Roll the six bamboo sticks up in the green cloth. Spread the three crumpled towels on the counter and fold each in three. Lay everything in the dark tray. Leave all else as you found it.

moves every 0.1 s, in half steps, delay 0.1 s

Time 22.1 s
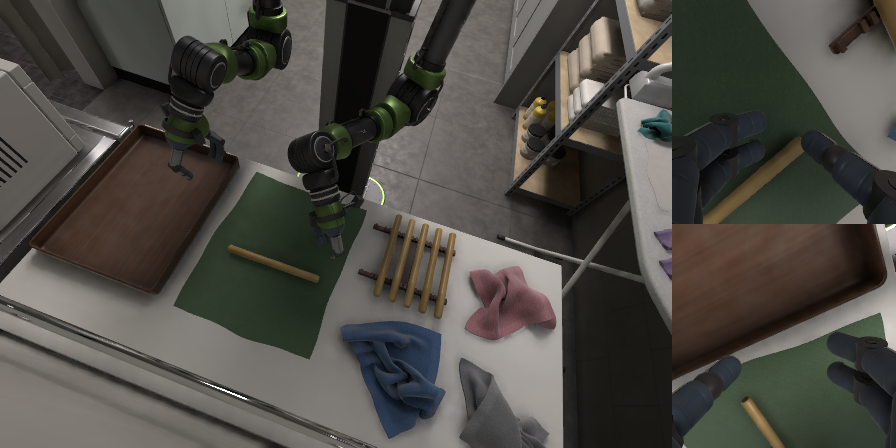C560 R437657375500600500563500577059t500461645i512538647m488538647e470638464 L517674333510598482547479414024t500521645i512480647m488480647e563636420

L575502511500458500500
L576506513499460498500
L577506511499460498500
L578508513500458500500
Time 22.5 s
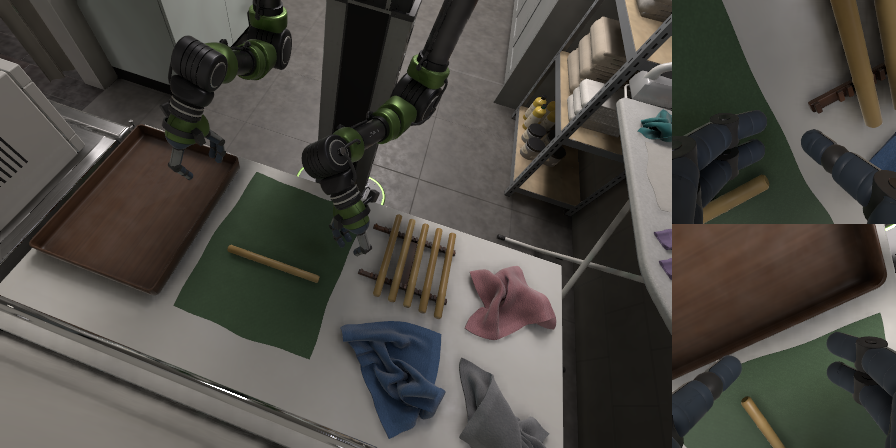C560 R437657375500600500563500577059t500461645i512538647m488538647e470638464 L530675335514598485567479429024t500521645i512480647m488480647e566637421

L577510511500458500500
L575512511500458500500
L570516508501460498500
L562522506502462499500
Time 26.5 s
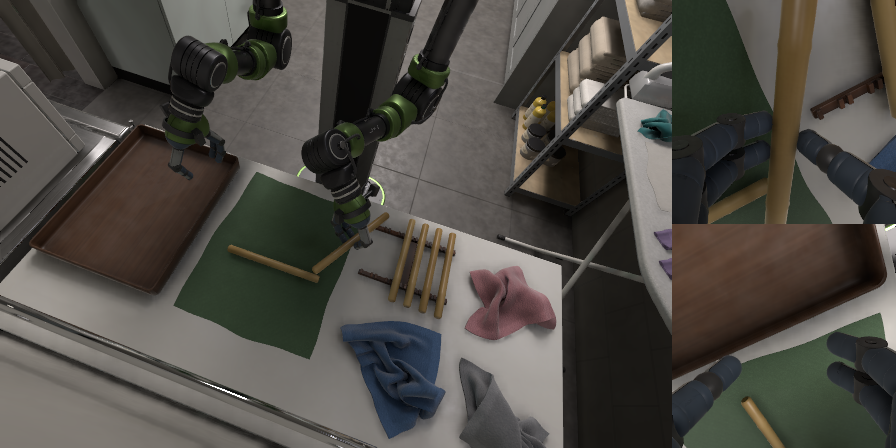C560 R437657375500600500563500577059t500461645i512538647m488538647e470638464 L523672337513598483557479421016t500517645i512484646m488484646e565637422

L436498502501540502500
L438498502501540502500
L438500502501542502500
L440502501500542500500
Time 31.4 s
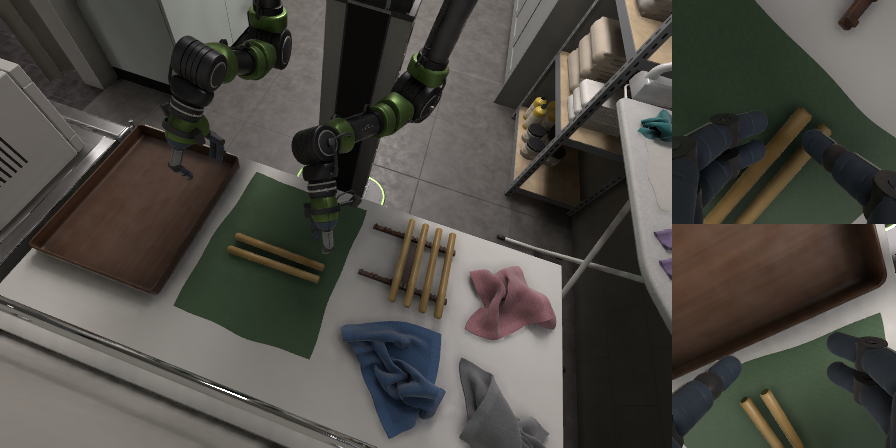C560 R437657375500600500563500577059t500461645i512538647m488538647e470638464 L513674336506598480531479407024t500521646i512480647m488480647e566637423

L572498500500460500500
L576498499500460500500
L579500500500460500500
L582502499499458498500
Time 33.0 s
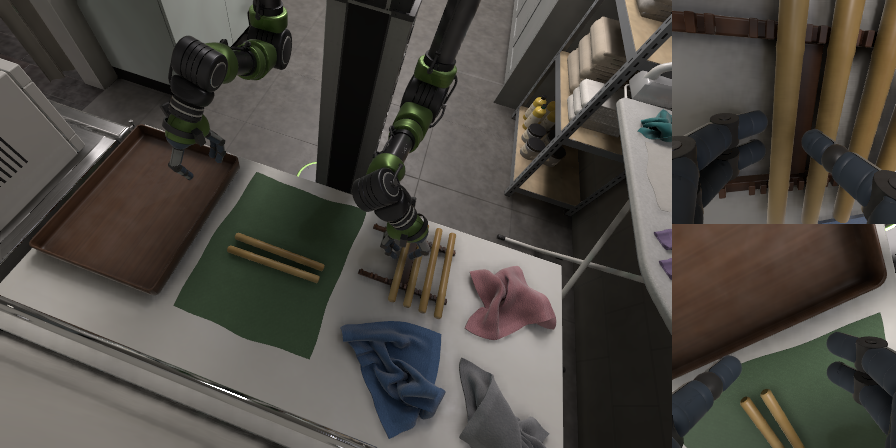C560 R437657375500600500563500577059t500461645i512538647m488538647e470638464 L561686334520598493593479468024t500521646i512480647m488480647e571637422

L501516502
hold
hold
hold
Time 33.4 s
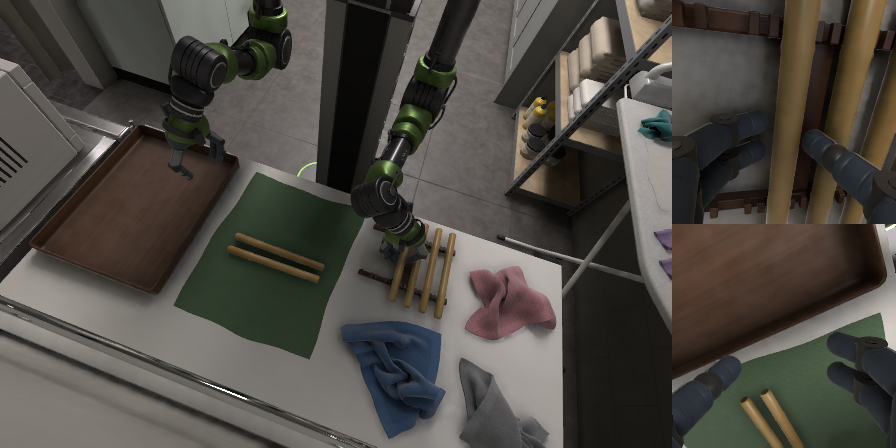C560 R437657375500600500563500577059t500461645i512538647m488538647e470638464 L561688334520598493593479469024t500521646i512480647m488480647e571637422

Lt500495500i500504500m500504500
Li500505500m500505500
Lt500494500i500505500m500505500
Lt500499500i500505500m500505500
Lt500496498i500502499m500502499
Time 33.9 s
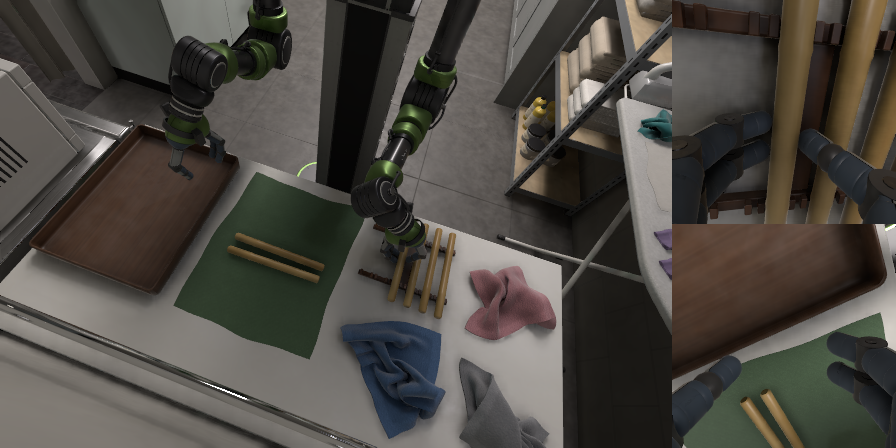C560 R437657375500600500563500577059t500461645i512538647m488538647e470638464 L561688334520598493593479468018t500518646i512483647m488483647e571637422

Lt500492497i500505498m500505498
Lt500488495i500507497m500507497
Li500508497m500508497
Lt500489496m500509497
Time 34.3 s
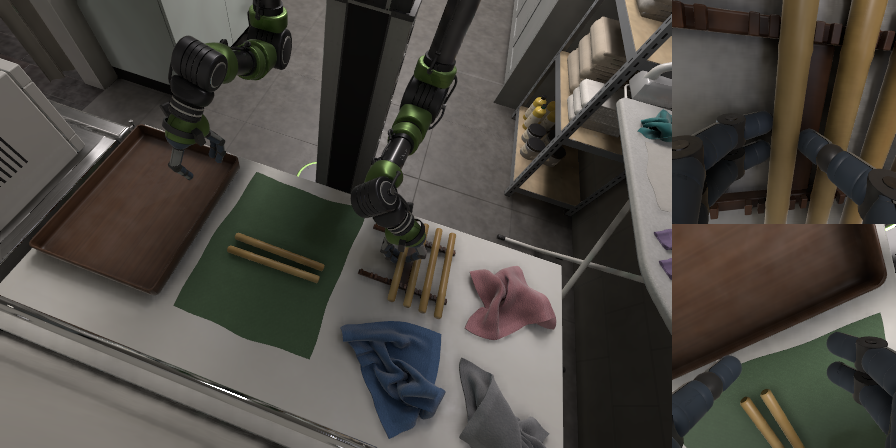C560 R437657375500600500563500577059t500461645i512538647m488538647e470638464 L561688334520598493593479468015t500517645i512484647m488484647e571637422

hold
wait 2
L499488502
L499474502
L495452503500502500500
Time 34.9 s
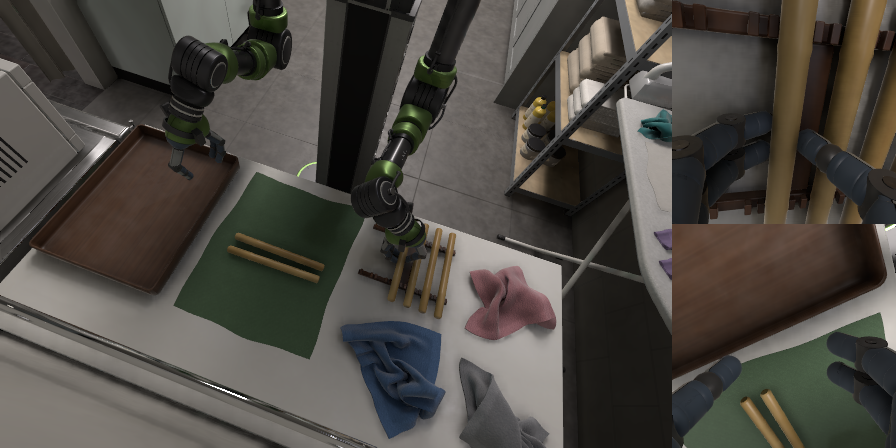C560 R437657375500600500563500577059t500461645i512538647m488538647e470638464 L561686334520598493593479468015t500517645i512484647m488484647e571637422

L487438506500506500500
L467440509500518500500
L447456510500530500500
L433472513500538500500
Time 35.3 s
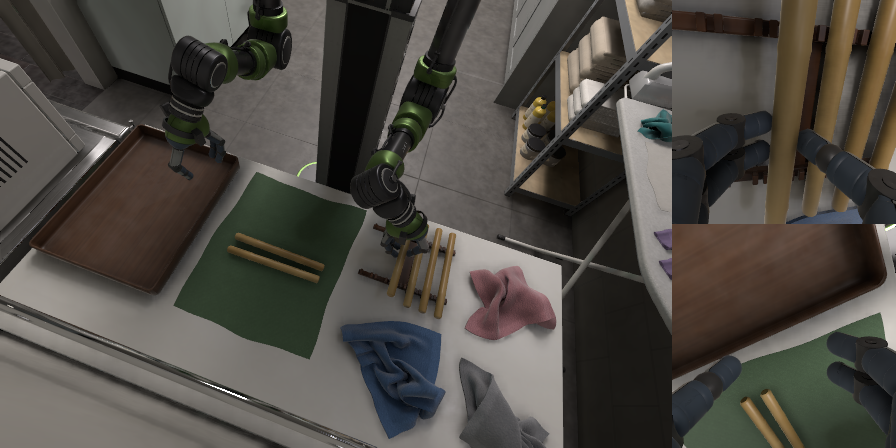C560 R437657375500600500563500577059t500461645i512538647m488538647e470638464 L558677335519598492590479463015t500517645i512484647m488484647e570637423

L429480513500540500500
L429484513500540500500
L431488512500540500500
L431490512501540502500
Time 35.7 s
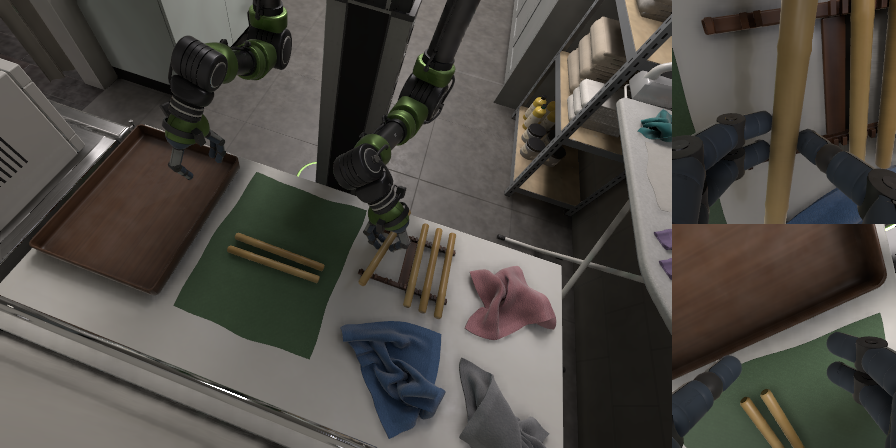C560 R437657375500600500563500577059t500461645i512538647m488538647e470638464 L545674337517598487579479442015t500517645i512484647m488484647e570638425

L431492514501540502500
L431492514501540502500
L431494514500540500500
L431494512500540500500
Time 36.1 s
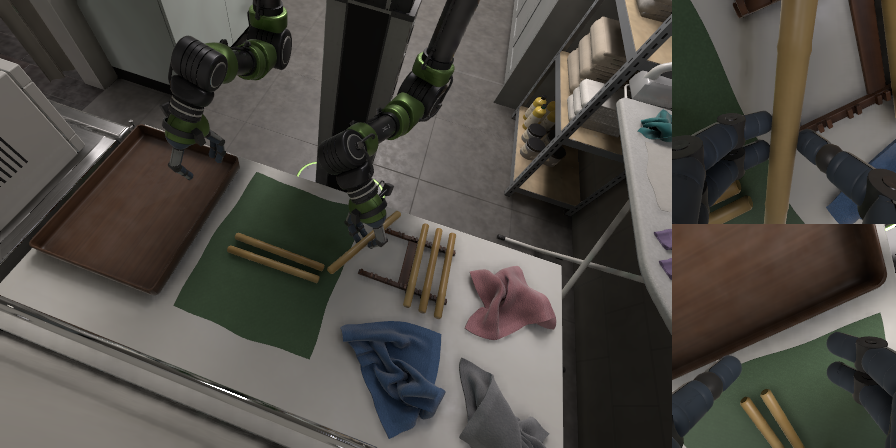C560 R437657375500600500563500577059t500461645i512538647m488538647e470638464 L531673339513598484560479423015t500517645i512484647m488484647e569638426

L429496513500542500500
L431498512501542502500
L431502514501540502500
L433504513501540502500
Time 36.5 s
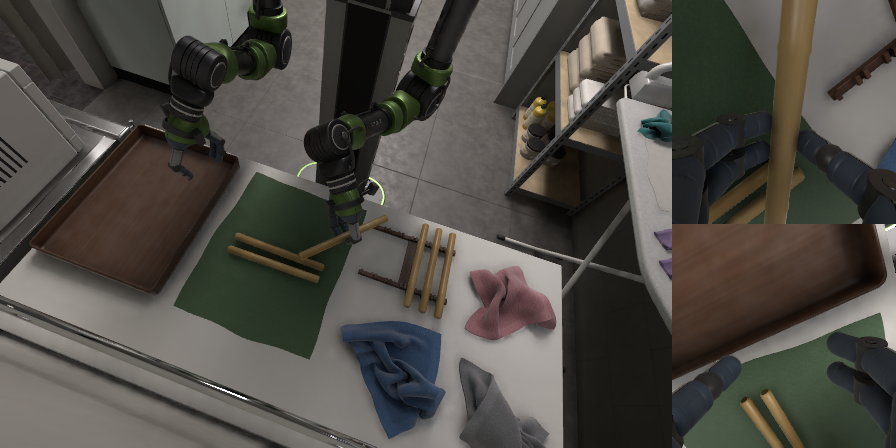C560 R437657375500600500563500577059t500461645i512538647m488538647e470638464 L520672340509598481541479411015t500517645i512484647m488484647e568638426

L435506513500540500500
L437506511498540501500
L437508511499540502500
L437510512501540502500
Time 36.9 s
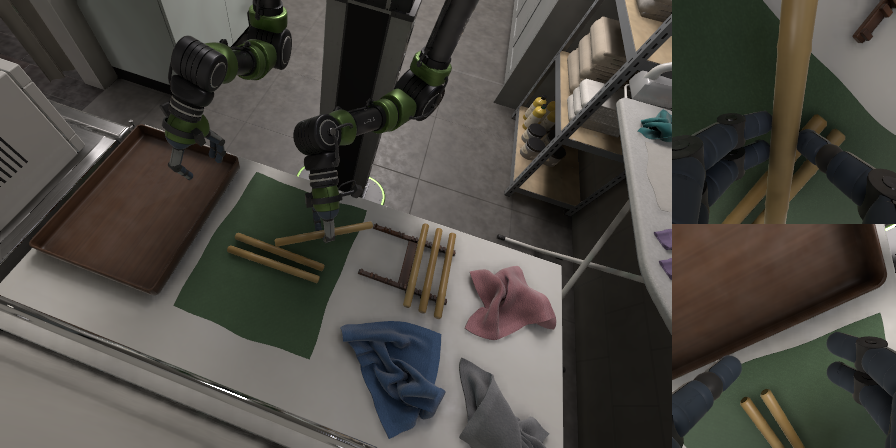C560 R437657375500600500563500577059t500461645i512538647m488538647e470638464 L507674342504598479515479403015t500517645i512484647m488484647e567637426

L439512512501542502500
L441516511500542500500
L443518511501540502500t500490497i500509496m500509496
L447522510501538502500
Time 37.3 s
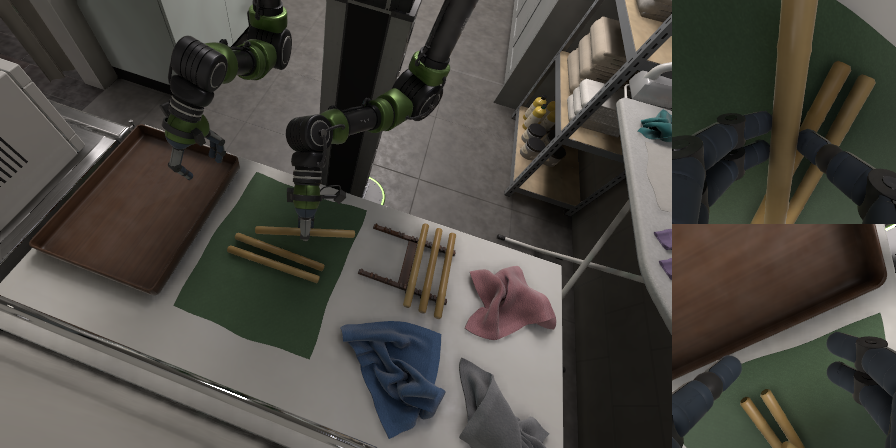C560 R437657375500600500563500577059t500461645i512538647m488538647e470638464 L495677344499598480491480403015t500517645i512484646m488484647e566637425

L451524509499536502500
L459532509498532501500
L467540507500524500500
L481544505501516502500
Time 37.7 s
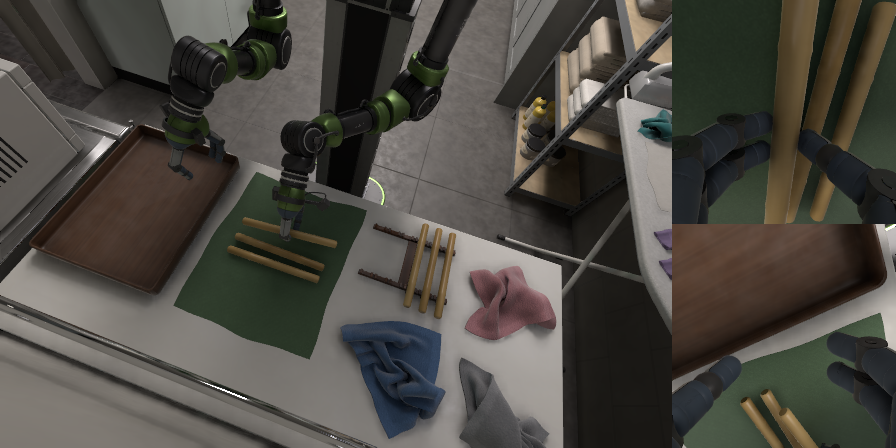C560 R437657375500600500563500577059t500461645i512538647m488538647e470638464 L487683345495598480472480406015t500517645i512484646m488484646e565637425

L490542503
L499532502
L501522502
hold
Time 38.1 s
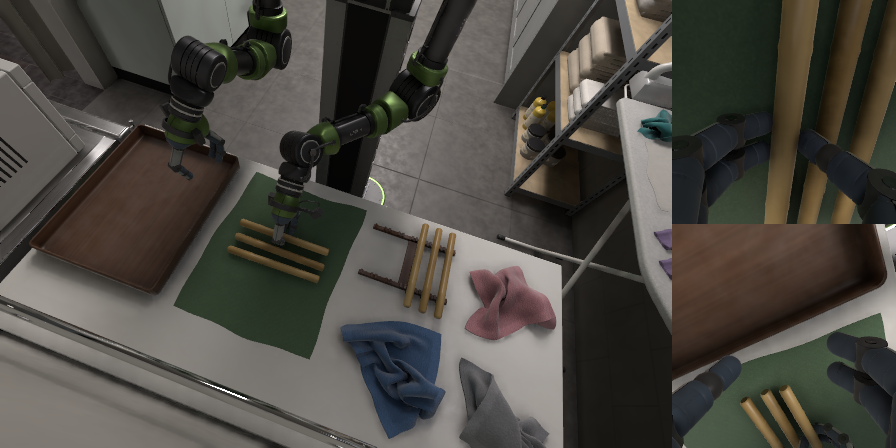C560 R437657375500600500563500577059t500461645i512538647m488538647e470638464 L486689346493598481469479407015t500517645i512484646m488484646e565637425

hold
Lt500489496i500508498m500508498
hold
hold
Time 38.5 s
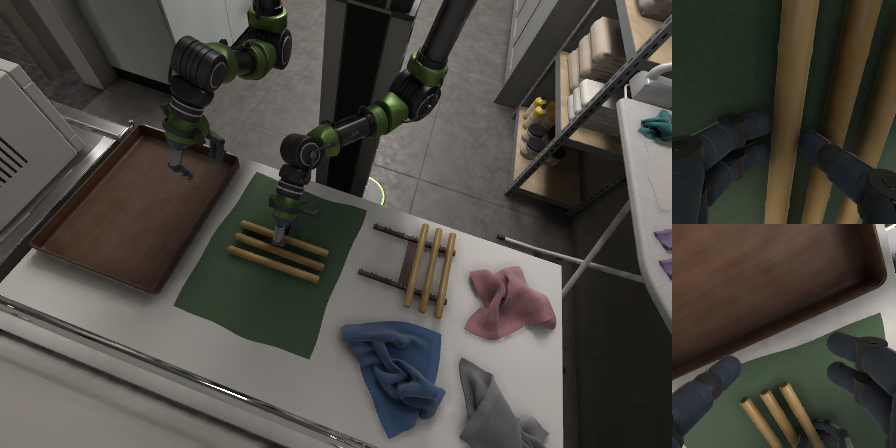C560 R437657375500600500563500577059t500461645i512538647m488538647e470638464 L486690346493598481469479407015t500517645i512484646m488484646e565637425

Lt500490496i500507497m500507497
Lt500495498i500503498m500503498
Lt500501500i500498500m500499500
Lt500504500i500497500m500497500
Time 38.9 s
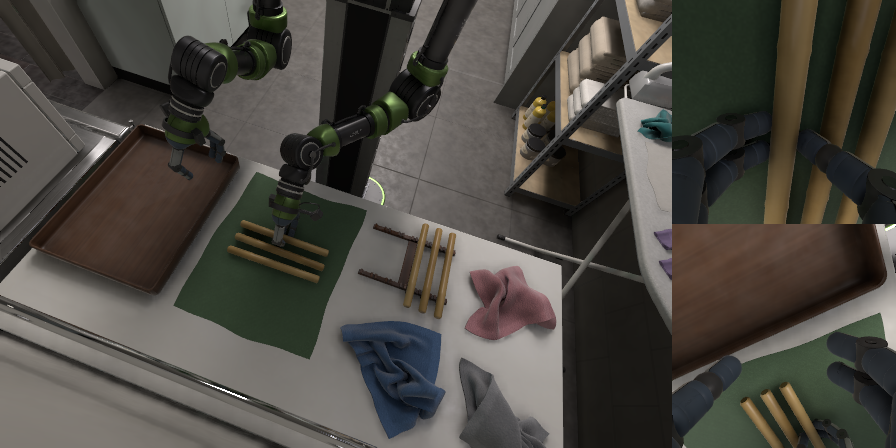C560 R437657375500600500563500577059t500461645i512538647m488538647e470638464 L486690346493598481469479407017t500517645i512483646m488483646e565637425

hold
Lt500503500
Lt500501501i500498501m500498501
Li500498501
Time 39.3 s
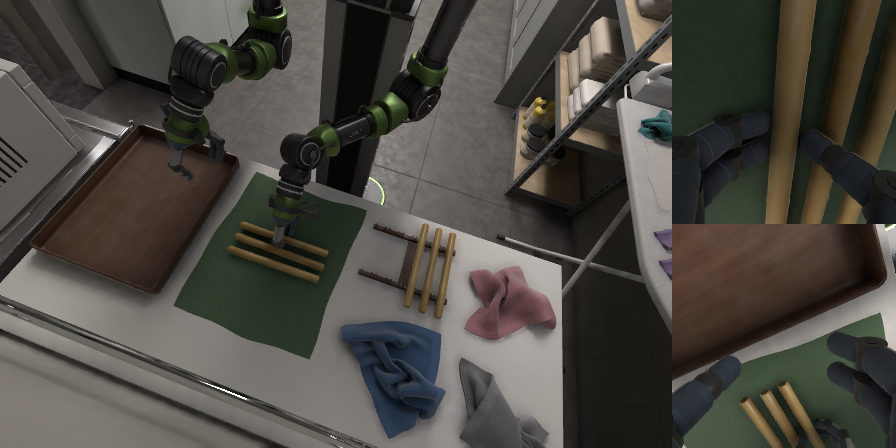C560 R437657375500600500563500577059t500461645i512538647m488538647e470638464 L486689346493598481469479407022t500521645i512482646m488482646e565637425

Lm500498501
Lt500499500i500498501
Lm500498500
hold
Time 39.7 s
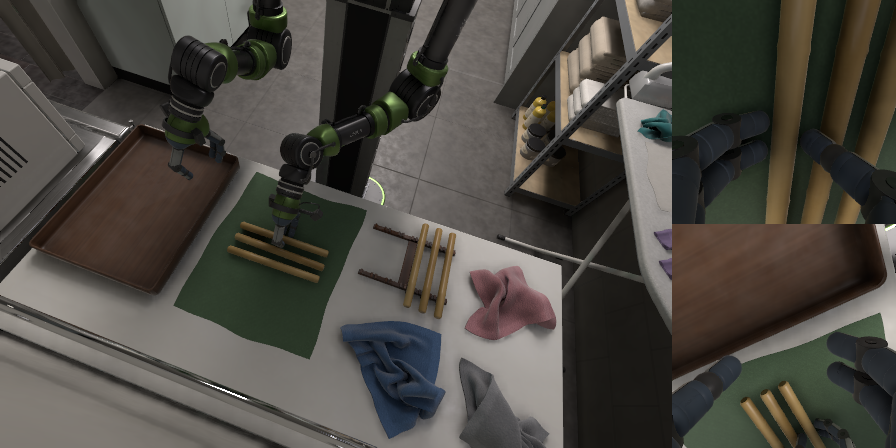C560 R437657375500600500563500577059t500461645i512538647m488538647e470638464 L486689346493598481469479407021t500520646i512481647m488482647e565637425

hold
L502490501t500501500i500496501m500497501
L504476501
L512456497500496500500i500497500m500499500
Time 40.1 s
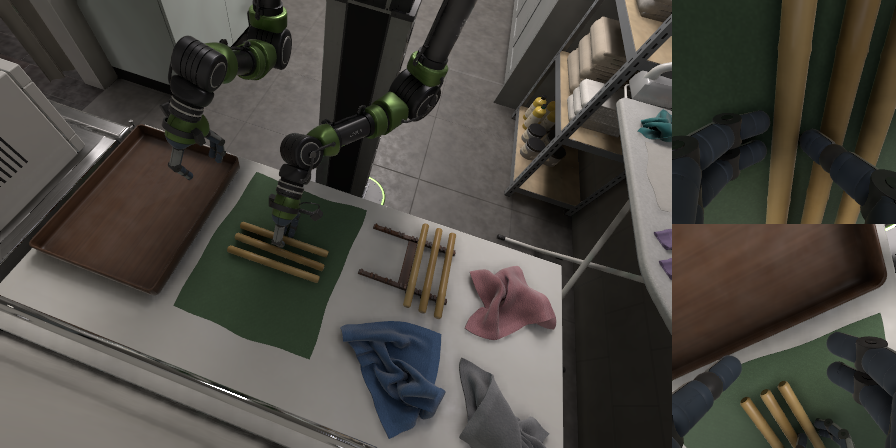C560 R437657375500600500563500577059t500461645i512538647m488538647e470638464 L486689346493598481469479407023t500520646i512480647m488480647e565637425

L522442496500492500500i500500499
L540444494500480500500i500502499m500501499
L556458492499468498500
L566472491499460498500i500501500
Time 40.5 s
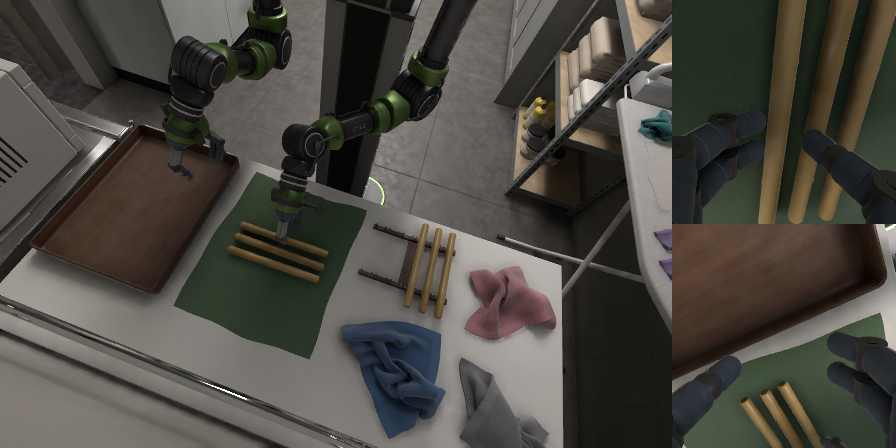C560 R437657375500600500563500577059t500461645i512538647m488538647e470638464 L490680345494598480475479405024t500521646i512479646m488480646e566637425

L570480490499458498500
L568484490500458500500
L567486488500460500500
L569488488500460500500
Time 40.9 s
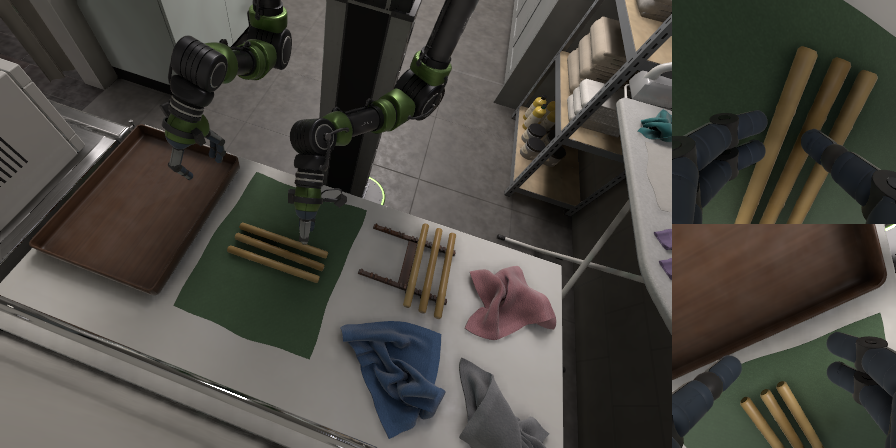C560 R437657375500600500563500577059t500461645i512538647m488538647e470638464 L502676343500598479500479402024t500521646i512480646m488480646e568638427

L570490490499460498500
L572490489499458498500
L572492489499458498500
L574494489499458498500
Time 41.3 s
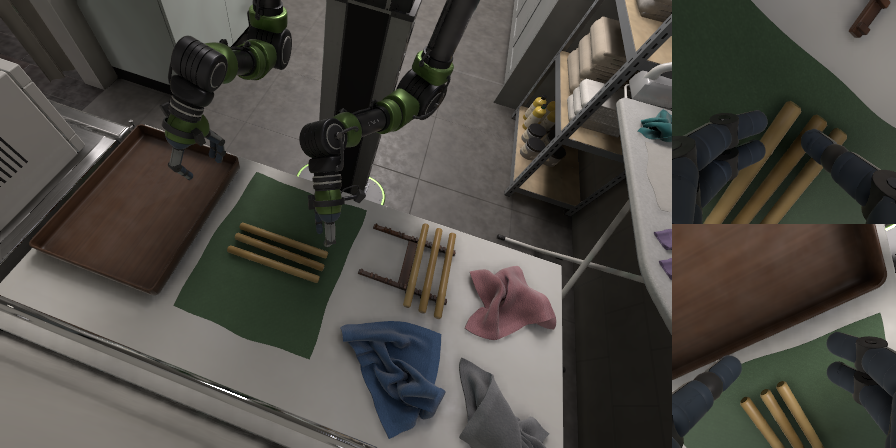C560 R437657375500600500563500577059t500461645i512538647m488538647e470638464 L517674340506598480527479406024t500521646i512480646m488480646e570638427

L576496488499458498500
L579496487499458498500
L583498486500458500500
L587500485500460500500
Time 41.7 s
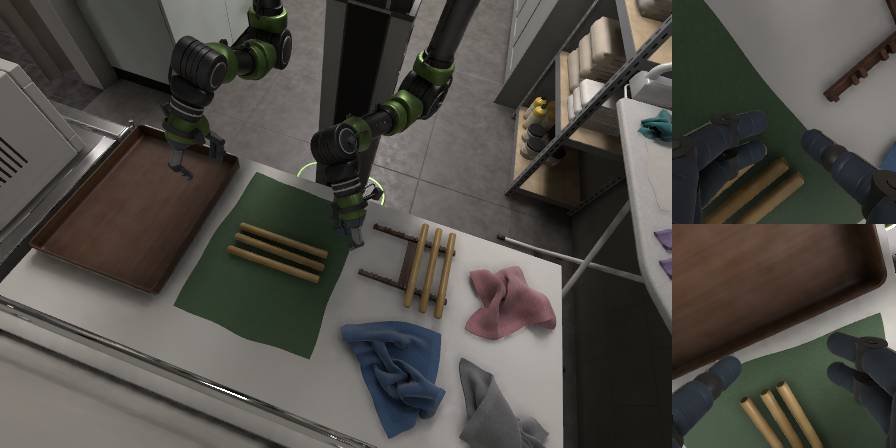C560 R437657375500600500563500577059t500461645i512538647m488538647e470638464 L530674338511598482550479416024t500521646i512480646m488480646e571638427

L590502487500460500500
L592504486499460498500
L592506486499458498500
L592508486499458498500
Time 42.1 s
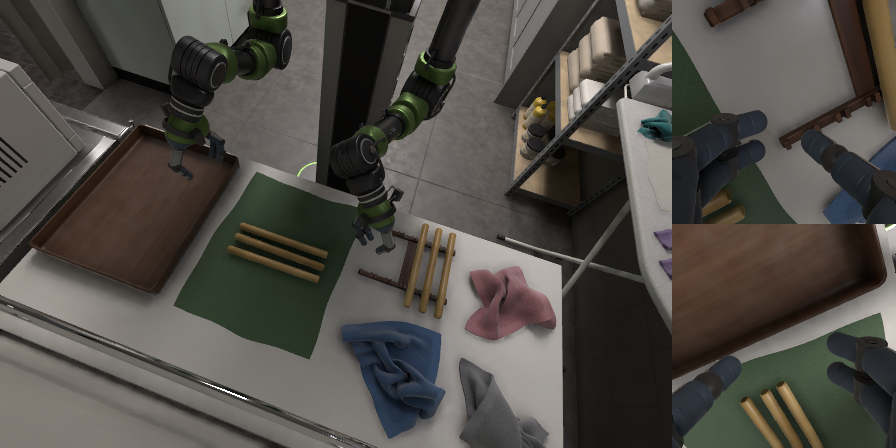C560 R437657375500600500563500577059t500461645i512538647m488538647e470638464 L544675335514598485567479429024t500521646i512480646m488480646e572638427

L589510485500458500500
L587512485500458500500
L583516486499460498500
L573520487499462498500
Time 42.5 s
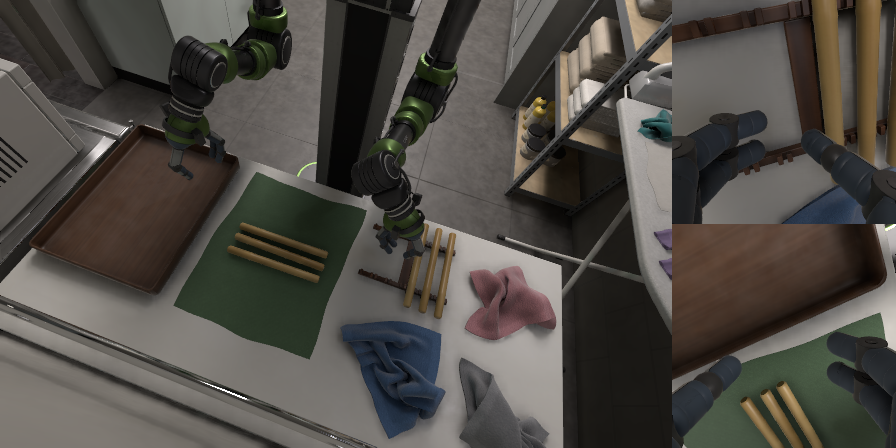C560 R437657375500600500563500577059t500461645i512538647m488538647e470638464 L560677333517598489583480448024t500521646i512480646m488480646e572638425

L559526489499466498500
L540538494500474500500
L520546497500482500500
L508542500
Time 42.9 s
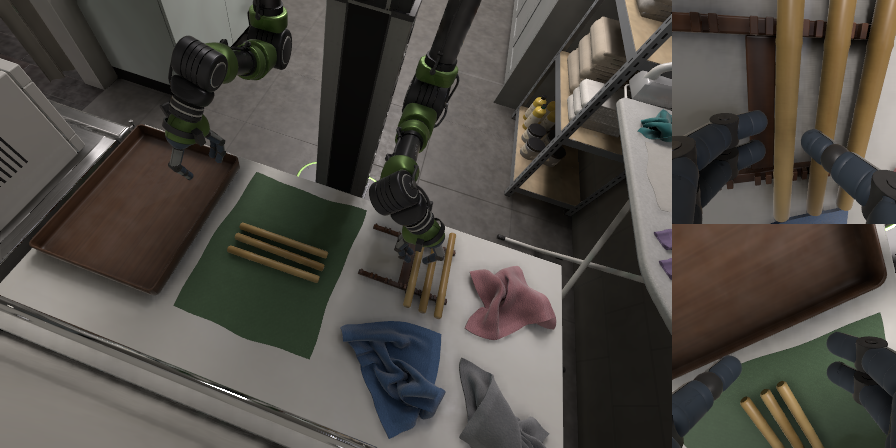C560 R437657375500600500563500577059t500461645i512538647m488538647e470638464 L570682331519598493592479465024t500521646i512480646m488480646e572637422

L502530501
L501516502
hold
hold
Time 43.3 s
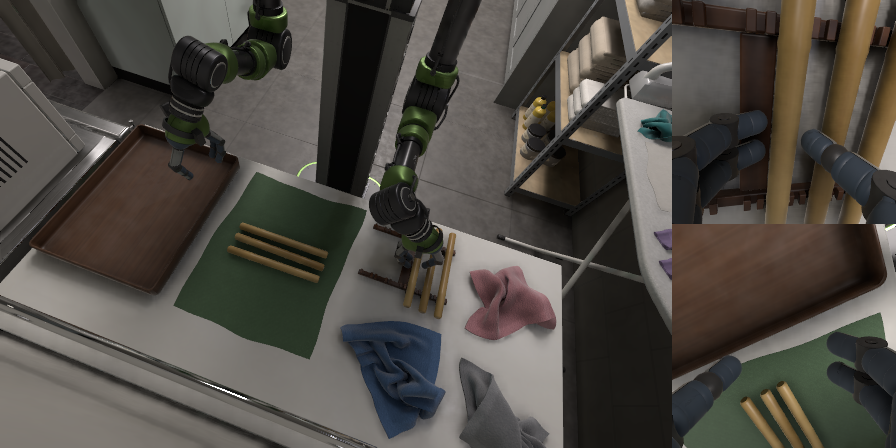C560 R437657375500600500563500577059t500461645i512538647m488538647e470638464 L570688330520598493592479468024t500521646i512480646m488480646e572637421

hold
Lt500495499i500504500m500503500
Lt500494499i500505500m500504500
hold
Lt500501500i500505500m500504500
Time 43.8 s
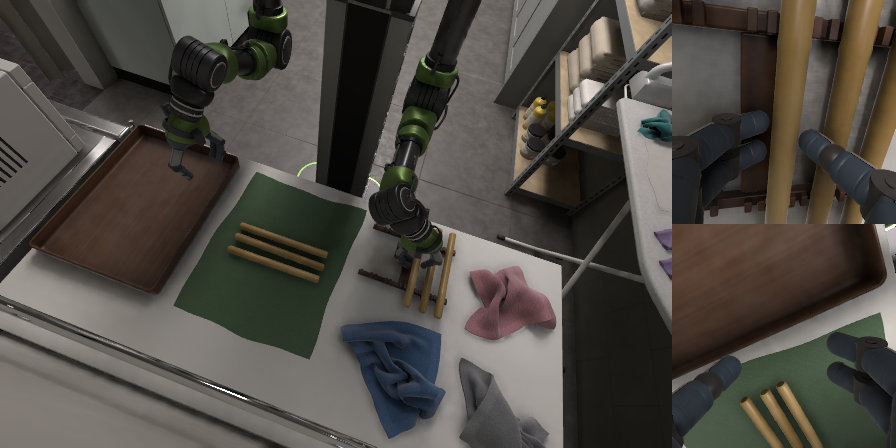C560 R437657375500600500563500577059t500461645i512538647m488538647e470638464 L570688330520598493592479468018t500518645i512483647m488482646e572637421

Lt500499500i500501500m500500501
Lt500495498i500504498m500503499
Lt500490497i500505498m500505498
Lt500488496i500508497m500508497
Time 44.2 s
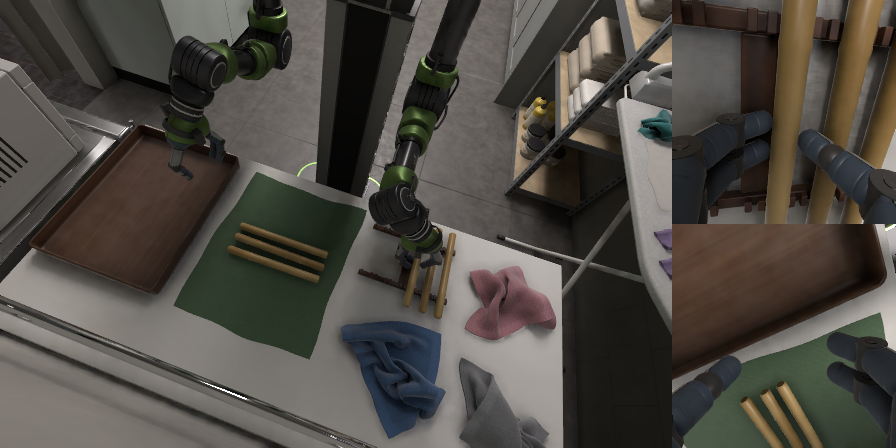C560 R437657375500600500563500577059t500461645i512538647m488538647e470638464 L570688330520598493592479468016t500517645i512484647m488483647e572637421

hold
Li500509497
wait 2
L501488502
L499474502
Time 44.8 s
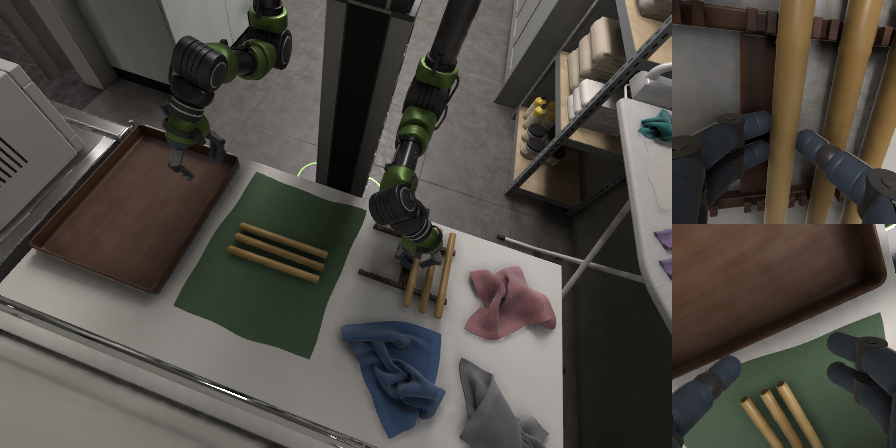C560 R437657375500600500563500577059t500461645i512538647m488538647e470638464 L570688330520598493592479468015t500516645i512484647m488484646e572637421

L495452503498502501500
L485438506498506501500
L464442514499518498500
L442456522499530498500
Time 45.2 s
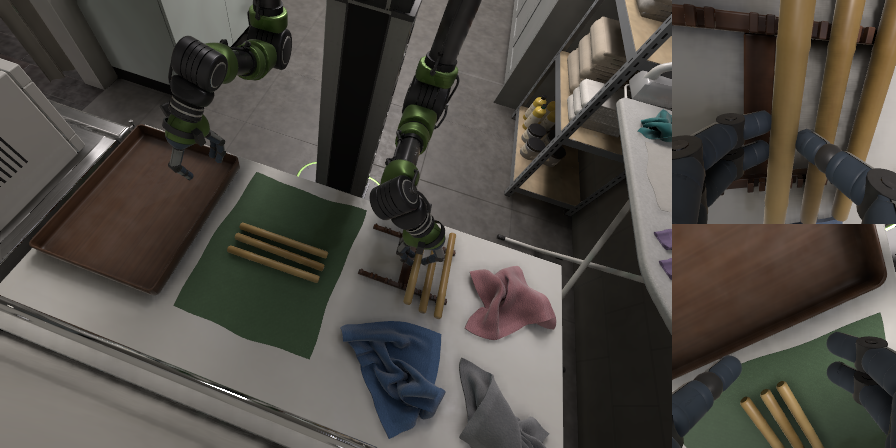C560 R437657375500600500563500577059t500461645i512538647m488538647e470638464 L569679331519598492592479466015t500516645i512484647m488484646e572637422

L428472525500538500500
L424480524500540500500
L424486524500540500500
L424490524500540500500
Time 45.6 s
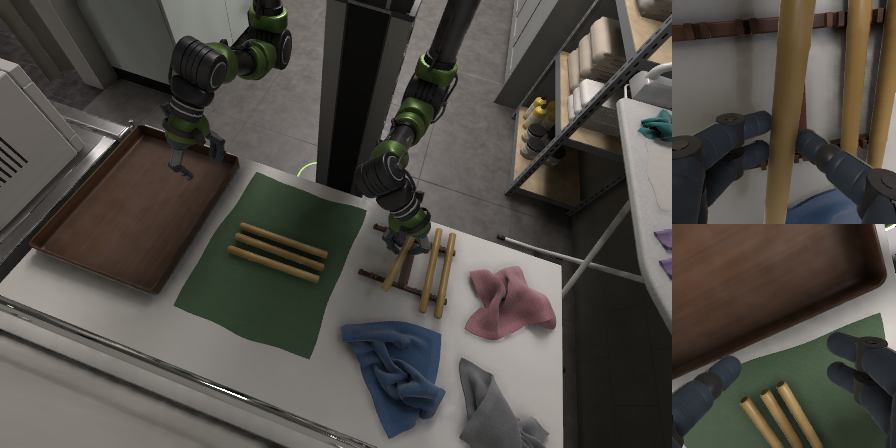C560 R437657375500600500563500577059t500461645i512538647m488538647e470638464 L556674335518598488582478447015t500516645i512484647m488484646e572638426

L424492524500540500500
L424492526501540502500
L424492526501540502500
L424494526501540502500
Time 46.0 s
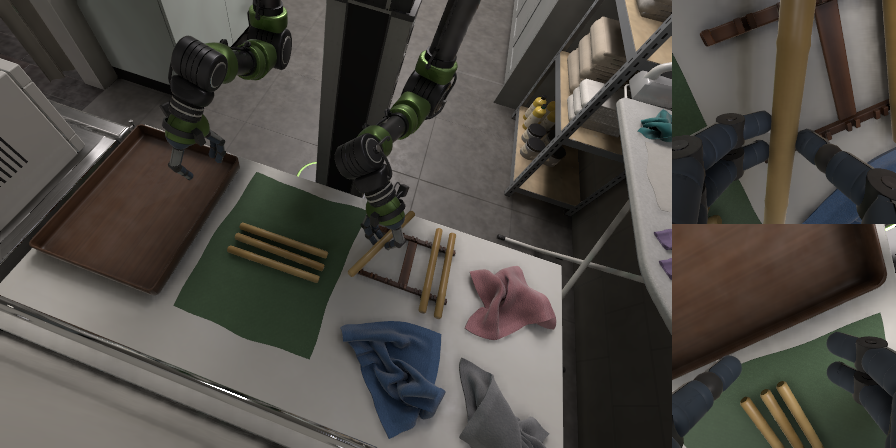C560 R437657375500600500563500577059t500461645i512538647m488538647e470638464 L541673339514598484564479426015t500516645i512484647m488484646e573638429

L424496524500540500500
L424498524500540500500
L426500524500540500500
L428502523501542502500
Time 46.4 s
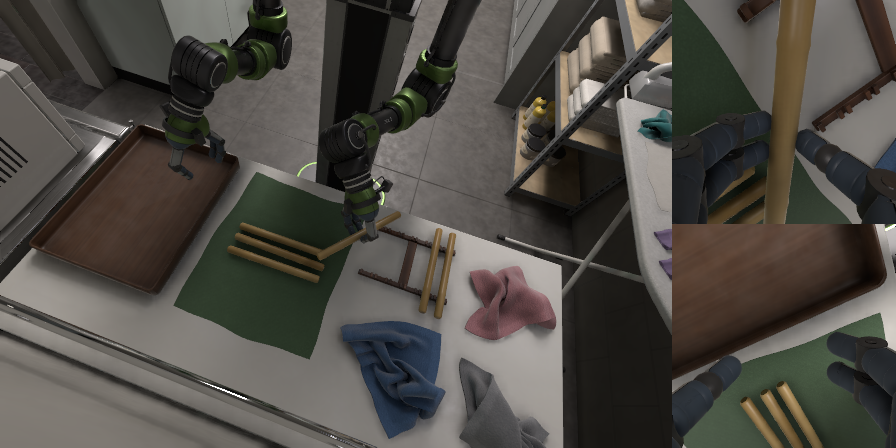C560 R437657375500600500563500577059t500461645i512538647m488538647e470638464 L529673343511598481547478414015t500516645i512484647m488484646e573638430

L428504523501542502500
L430506525501540502500
L429508523500540500500
L431510522500540500500
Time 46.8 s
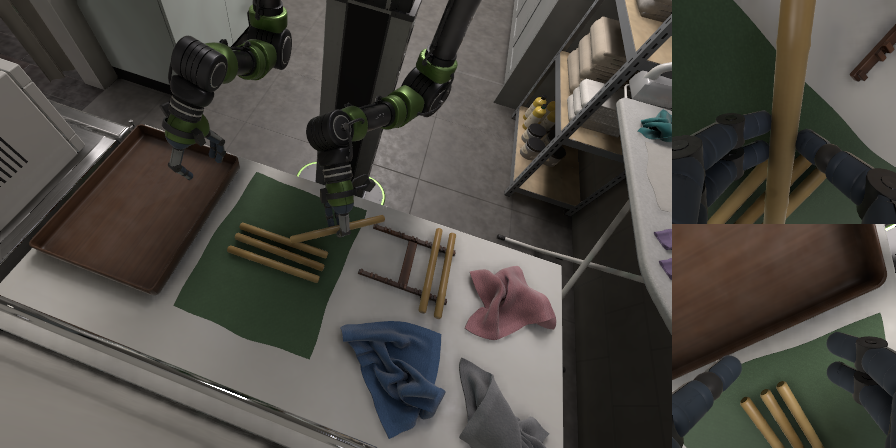C560 R437657375500600500563500577059t500461645i512538647m488538647e470638464 L514674347505598479521479405015t500516645i512484647m488484646e573638430

L433512522500540500500
L433514522501540502500
L435514521501540502500
L435518521501540502500
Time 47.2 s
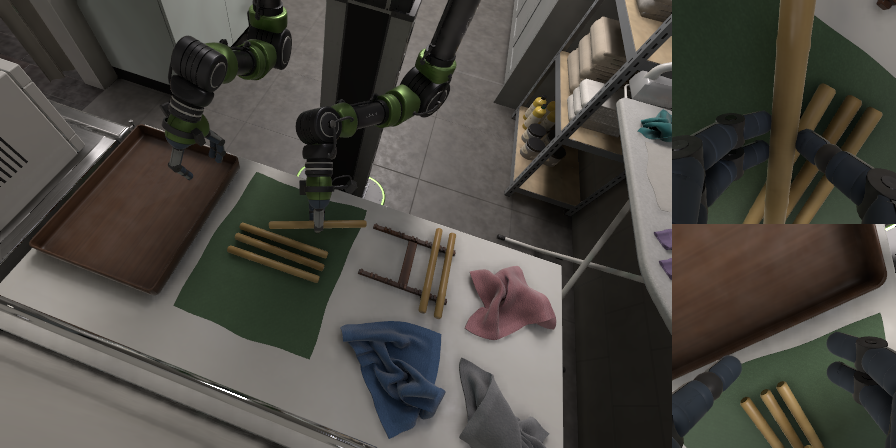C560 R437657375500600500563500577059t500461645i512538647m488538647e470638464 L502676350500598479497479402015t500516645i512484647m488484646e572638430

L441522518501538502500
L446526516499536502500
L458534513500532500500
L468540511500526500500
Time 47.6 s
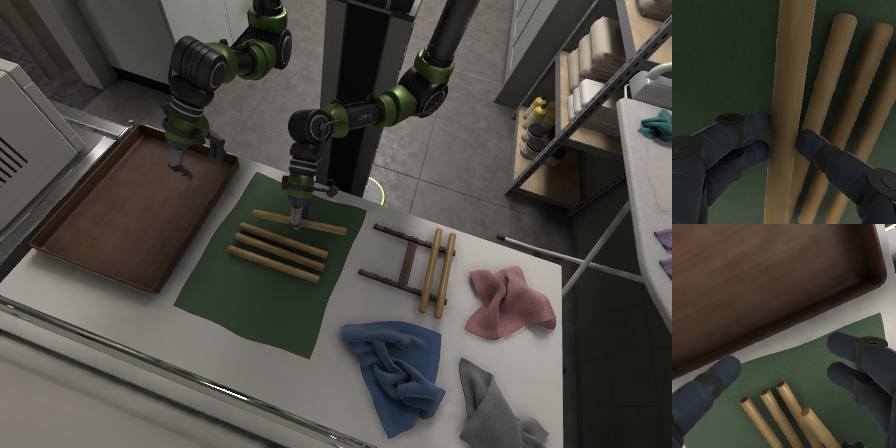C560 R437657375500600500563500577059t500461645i512538647m488538647e470638464 L493680353496598479477479405015t500516645i512484647m488484646e570638429

L481542505500516500500
L490542503501508502500
L498532501
L501522502
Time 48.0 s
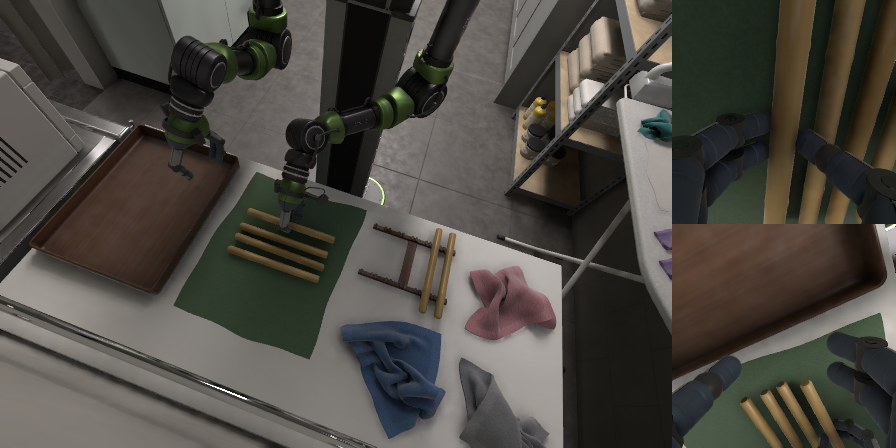C560 R437657375500600500563500577059t500461645i512538647m488538647e470638464 L489688354494598480468479407015t500516645i512484647m488484646e570638429

hold
L501504502
hold
hold
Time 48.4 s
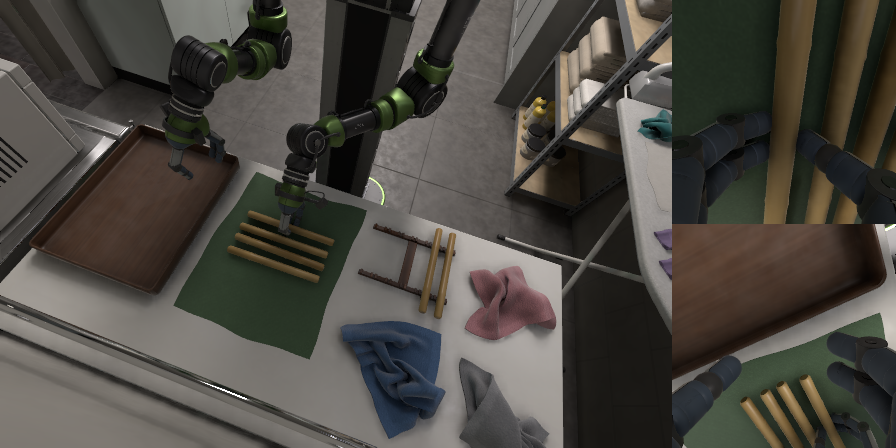C560 R437657375500600500563500577059t500461645i512538647m488538647e470638464 L489690354493598480468479408015t500516645i512484646m488484646e570638429

hold
Lt500493497i500506498m500505498
Lt500499499i500501499m500500499
Lt500503500i500497500m500497500
Lt500503501m500497501
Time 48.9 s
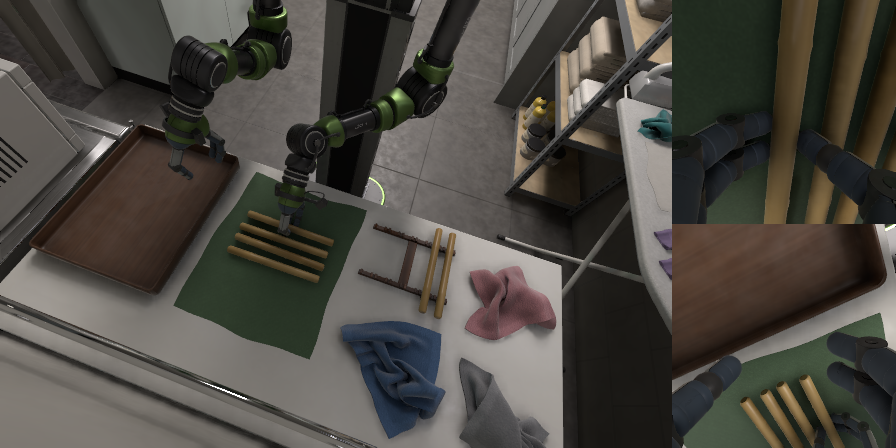C560 R437657375500600500563500577059t500461645i512538647m488538647e470638464 L489690354494598480468479408017t500518645i512484646m488484645e570638429

Lt500503500i500496501m500497501
Lt500502500m500496501
Li500496502m500496502
Lt500499500i500495502
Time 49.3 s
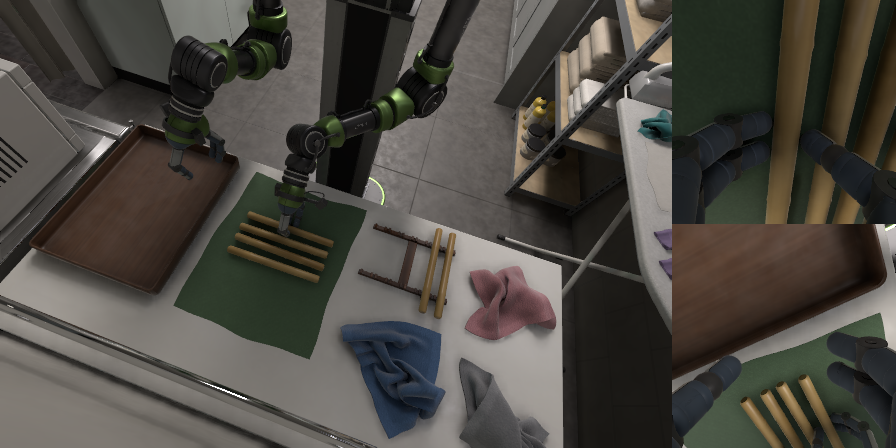C560 R437657375500600500563500577059t500461645i512538647m488538647e470638464 L489690353493598480468479408021t500521645i512483646m488483646e570638429

Lt500499500m500495502
L503504503i500495502
Li500495502m500495502
hold
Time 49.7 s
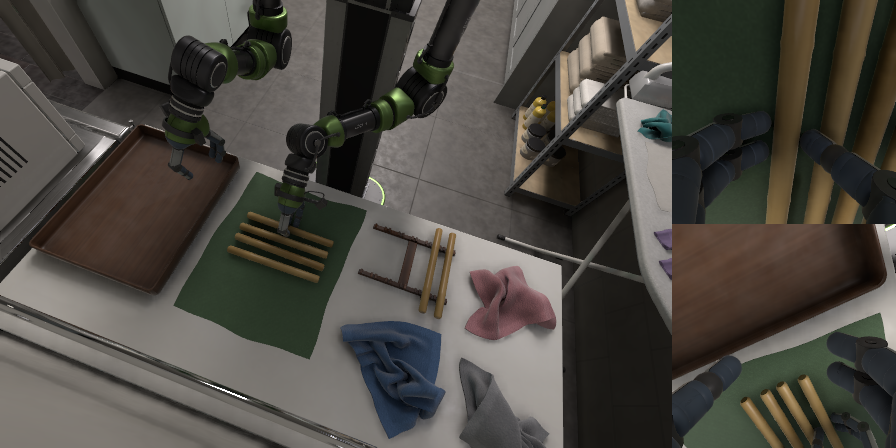C560 R437657375500600500563500577059t500461645i512538647m488538647e470638464 L489690353493598480468479408021t500520645i512482646m488482646e570638429

Li500494502m500495502
Lm500494502
hold
L503504503i500494502
L503500503
L503496503m500494502
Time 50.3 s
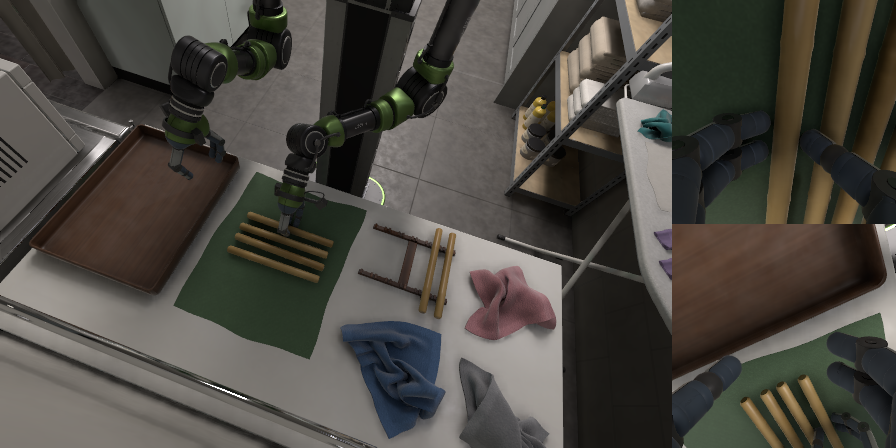C560 R437657375500600500563500577059t500461645i512538647m488538647e470638464 L489689353493598480468479408021t500520645i512482647m488482646e570638429

L503490503i500494502m500494502
L503484503i500495501
L502478501i500498500m500498500
L502480501i500503499m500503499
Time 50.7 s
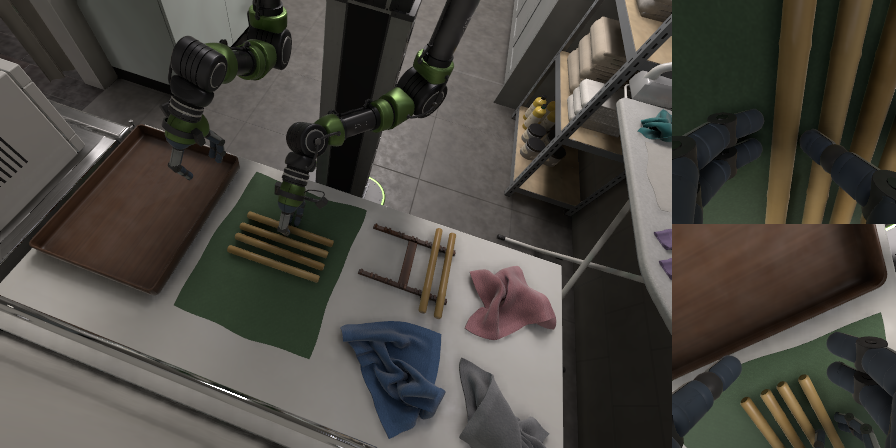C560 R437657375500600500563500577059t500461645i512538647m488538647e470638464 L489688354493598480468479407027t500520645i512476648m488476648e570638429

L501486502i500505498m500505498
L501490502i500504499
hold
Li500501500
